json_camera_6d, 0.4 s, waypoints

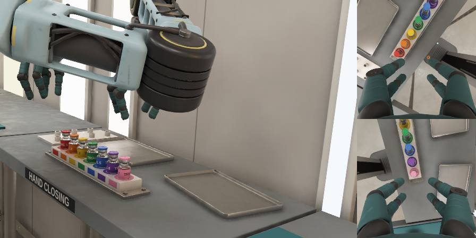R -88 -20 914, -16 93 33, 87 -3 50, 46, tips 19 -31 131, 19 31 131, -19 31 131, -19 -30 131. L -323 -66 1066, 10 99 13, -26 16 -95, 45, tips 19 31 131, 19 -31 131, -19 -30 131, -19 31 131. Base. Camera 332, 7 -98 -18
{"right": {"position": [-0.088, -0.020, 0.914], "rotation": [-0.476, -0.362, 0.802, 0.865, -0.029, 0.500], "gripper": 0.046, "thumb": [0.019, -0.031, 0.131], "index": [0.019, 0.031, 0.131], "middle": [-0.019, 0.031, 0.131], "ring": [-0.019, -0.030, 0.131]}, "left": {"position": [-0.323, -0.066, 1.066], "rotation": [0.960, -0.059, -0.273, -0.262, 0.155, -0.953], "gripper": 0.045, "thumb": [0.019, 0.031, 0.131], "index": [0.019, -0.031, 0.131], "middle": [-0.019, -0.030, 0.131], "ring": [-0.019, 0.031, 0.131]}, "base": [0.000, 0.000, 0.000]}

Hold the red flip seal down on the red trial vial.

{"done": true}
